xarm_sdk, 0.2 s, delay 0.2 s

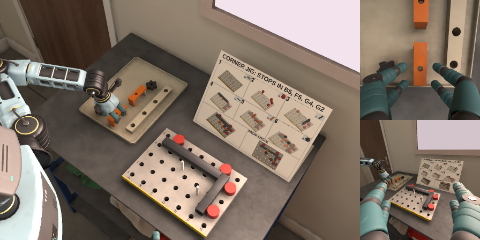R 439 -128 321, 31 94 -15, 95 -32 -2, 112, tips 19 -66 131, 19 66 131, -19 66 131, -19 -66 131. L 277 481 58, 14 15 -98, 72 -70 0, 43, tips 18 30 131, 19 -30 131, -19 -30 131, -19 29 131. Base. Camera 382 -401 1192, 10 58 -81, 99 -16 0
right.set_servo_cartesian([439.2, -128.5, 320.7, -171.8, -81.5, 63.3])
right.set_gripper_position(850)
right.move_thumb(18.6, -65.8, 131.2)
right.move_index(18.6, 65.7, 131.2)
right.move_middle(-18.6, 65.7, 131.2)
right.move_ring(-18.6, -65.7, 131.2)
left.set_servo_cartesian([276.7, 481.3, 57.8, -179.9, -12.0, 45.8])
left.set_gripper_position(328)
left.move_thumb(18.2, 29.6, 131.2)
left.move_index(18.6, -29.7, 130.8)
left.move_middle(-18.6, -29.7, 130.9)
left.move_ring(-18.6, 29.0, 130.7)
base.move(0.0, 0.0, 0.0)

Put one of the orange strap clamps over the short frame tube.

right.set_servo_cartesian([439.1, -128.5, 320.7, -172.2, -81.6, 63.7])
left.set_servo_cartesian([276.2, 480.8, 40.3, -179.9, -12.0, 45.8])
left.set_gripper_position(329)
left.move_index(18.6, -29.1, 130.8)
left.move_middle(-18.6, -29.2, 130.9)
left.move_ring(-18.6, 29.3, 130.7)
